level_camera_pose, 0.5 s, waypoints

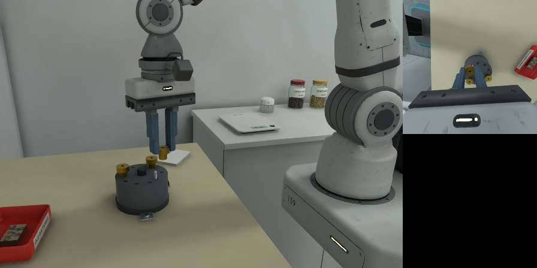R -68 214 564, 0 100 0, -83 0 -55, 21. Base. Camera 343, 0 32 95, 100 -1 0
R483553391500600500417500445021 B500500500

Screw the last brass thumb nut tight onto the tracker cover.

R479559393500600499477499403011
